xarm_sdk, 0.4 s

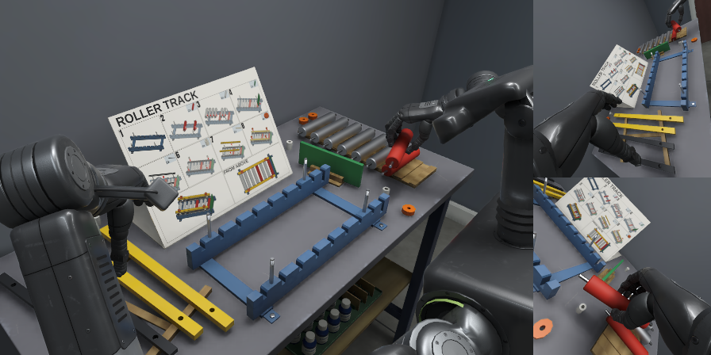R 430 -332 133, 22 6 -97, 91 34 23, 28, tips 16 25 124, 21 69 125, 3 69 126, -13 68 122, -28 66 109. L 447 392 284, 11 -13 -99, -63 76 -17, 96, tips 15 12 123, 21 -106 124, 4 -106 125, -13 -107 122, -28 -104 102. Base. Camera 1 607 693, 57 -60 -56, -72 -70 2
right.set_servo_cartesian([430.3, -331.7, 132.5, 166.8, 1.2, 110.3])
right.set_gripper_position(252)
right.move_thumb(16.3, 25.3, 124.4)
right.move_index(20.5, 68.9, 125.4)
right.move_middle(3.5, 68.6, 125.5)
right.move_ring(-12.7, 67.8, 121.6)
right.move_little(-27.8, 65.6, 109.3)
left.set_servo_cartesian([447.0, 391.6, 284.3, -170.1, 0.2, -140.3])
left.set_gripper_position(850)
left.move_thumb(15.0, 12.0, 123.1)
left.move_index(21.1, -105.7, 124.2)
left.move_middle(4.0, -106.2, 125.3)
left.move_ring(-12.5, -106.9, 121.5)
left.move_little(-28.1, -104.4, 102.2)
base.move(0.0, 0.0, 0.0)

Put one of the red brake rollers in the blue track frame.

right.set_servo_cartesian([443.5, -243.6, 162.7, 168.5, 1.5, 128.5])
right.set_gripper_position(122)
right.move_thumb(14.3, 45.3, 118.4)
right.move_index(20.3, 58.1, 122.9)
right.move_middle(3.9, 62.2, 123.2)
right.move_ring(-12.5, 66.0, 121.0)
right.move_little(-27.7, 65.5, 109.3)
left.set_servo_cartesian([446.9, 391.7, 284.3, -170.1, 0.2, -140.3])
